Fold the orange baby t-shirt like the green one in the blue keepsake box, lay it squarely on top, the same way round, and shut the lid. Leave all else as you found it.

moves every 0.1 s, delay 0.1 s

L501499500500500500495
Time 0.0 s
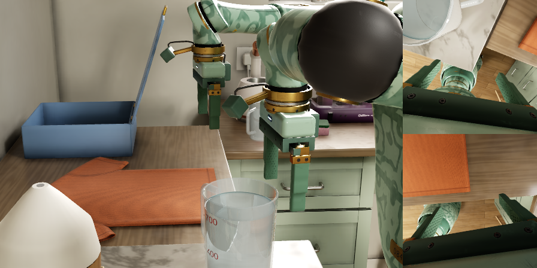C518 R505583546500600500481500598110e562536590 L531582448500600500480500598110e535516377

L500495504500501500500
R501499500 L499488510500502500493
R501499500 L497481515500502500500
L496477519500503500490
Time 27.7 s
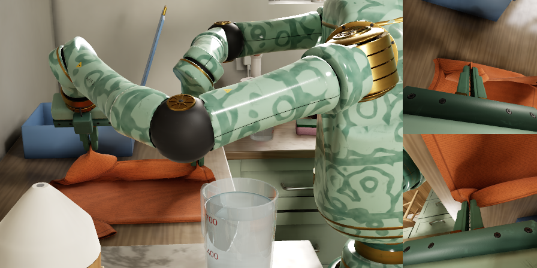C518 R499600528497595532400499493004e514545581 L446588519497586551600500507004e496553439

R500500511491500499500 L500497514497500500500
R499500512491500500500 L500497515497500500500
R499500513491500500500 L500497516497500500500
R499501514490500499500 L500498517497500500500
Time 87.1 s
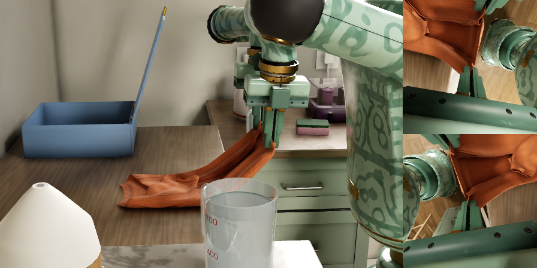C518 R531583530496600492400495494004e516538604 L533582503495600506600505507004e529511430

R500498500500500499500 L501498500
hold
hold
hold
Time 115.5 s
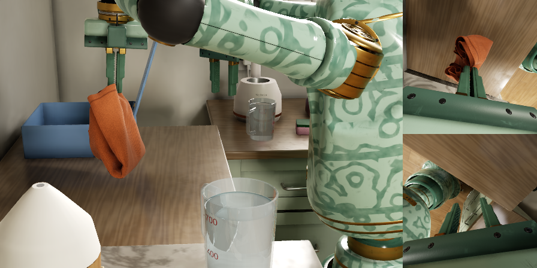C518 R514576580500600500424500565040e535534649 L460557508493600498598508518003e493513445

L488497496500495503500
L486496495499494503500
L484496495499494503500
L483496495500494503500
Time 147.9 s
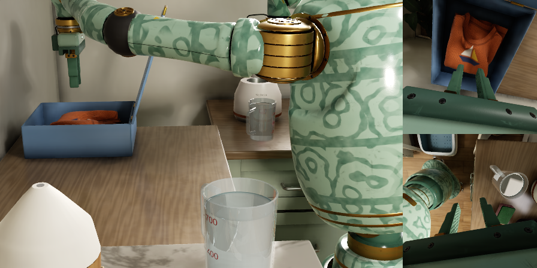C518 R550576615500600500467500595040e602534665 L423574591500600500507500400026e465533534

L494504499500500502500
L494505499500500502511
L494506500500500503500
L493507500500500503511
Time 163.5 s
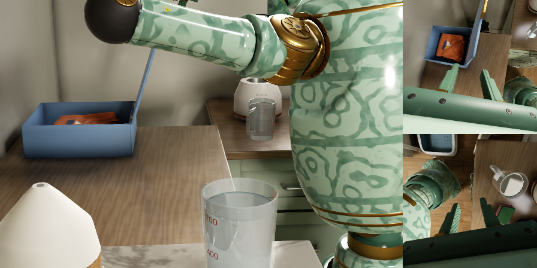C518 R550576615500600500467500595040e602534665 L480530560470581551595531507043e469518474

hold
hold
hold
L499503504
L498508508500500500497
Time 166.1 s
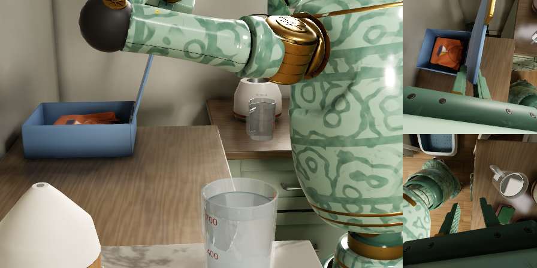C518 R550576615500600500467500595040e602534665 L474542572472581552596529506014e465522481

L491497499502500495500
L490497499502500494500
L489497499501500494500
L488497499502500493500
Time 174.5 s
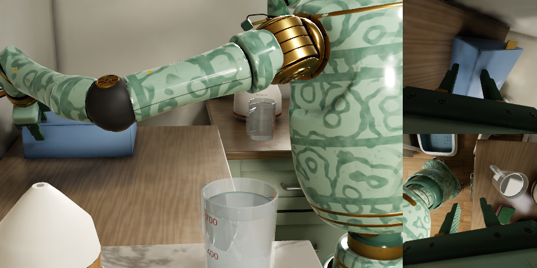C518 R550576615500600500467500595040e602534665 L409592562501576564495436576043e465556482

hold
L501500499
L501501500
L500502500
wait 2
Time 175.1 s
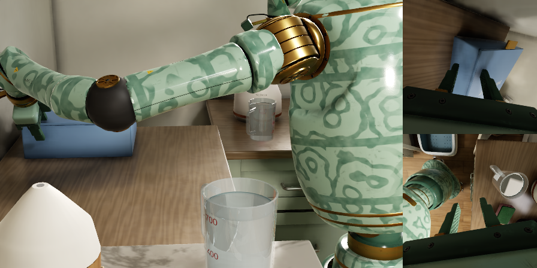C518 R550576615500600500467500595040e602534665 L409592562501576565495435576044e465556482

L501499499499500499503
L501496498499500500505
L501492497500500500500
L502490496500500500505
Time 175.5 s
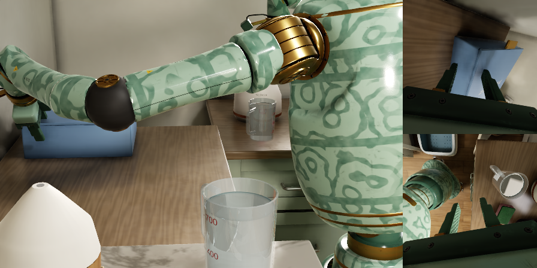C518 R550577615500600500467500595040e602534665 L409592562501577564495436577048e465555482

L502489495
L502487494500500500505
L503485494499500501500
L504484492497500502506
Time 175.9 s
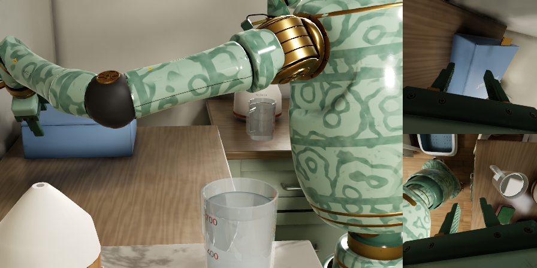C518 R550576615500600500467500595040e602534665 L410586559501577564495436577058e466553480

L506483490494500503500
L507481489493500503506
L509480488493499503500
L511479488494499503505
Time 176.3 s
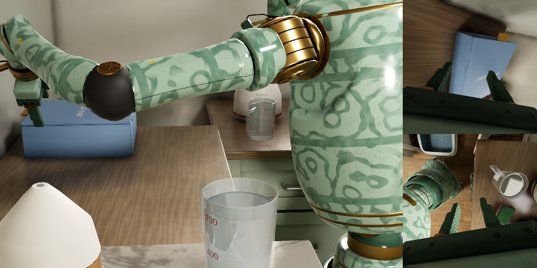C518 R550576615500600500467500595040e602534665 L413579555497582557497443582070e466549476

L512478486494500504500
L513478486493500504506
L514479486493500503500
L515479486494500502504
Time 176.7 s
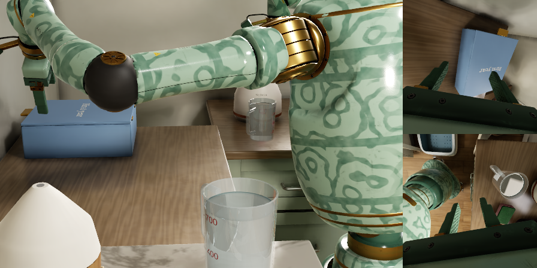C518 R550576615500600500467500595040e602534665 L418569549491587549499451587081e468544471

L514479486495500502500
L513481488495500502500
L512483489496500502500
L510486491497500502500
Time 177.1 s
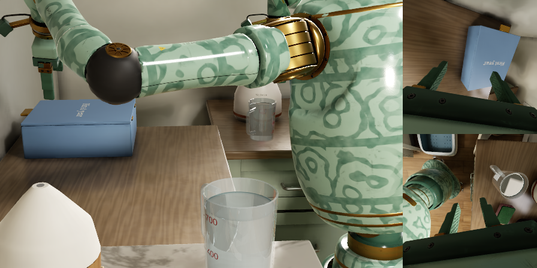C518 R550576615500600500467500595040e602534665 L424561544487590542501458591085e469540468

L506492494498500501500
L502497498499500500503
hold
hold
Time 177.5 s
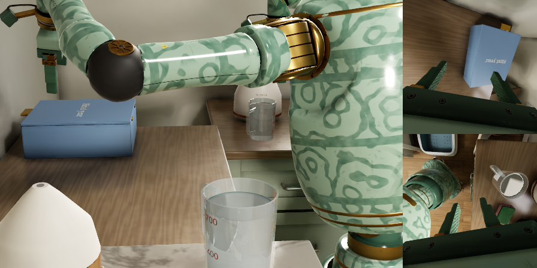C518 R550576615500600500467500595040e602534665 L426558542486591540501460592088e470539466

hold
hold
hold
hold
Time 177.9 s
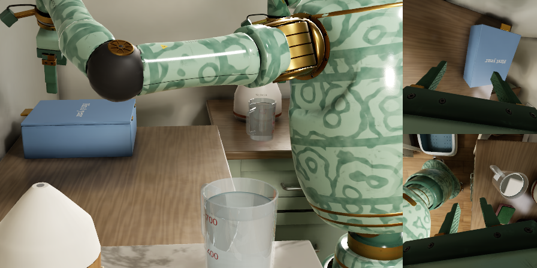C518 R550576615500600500467500595040e602534665 L426558542486591540501460592088e470539466

hold
hold
hold
hold
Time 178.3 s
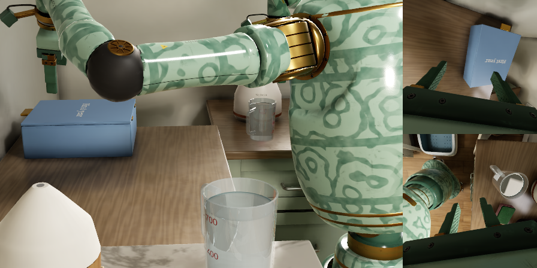C518 R550576615500600500467500595040e602534665 L426558542486591540501460592088e470539466

done
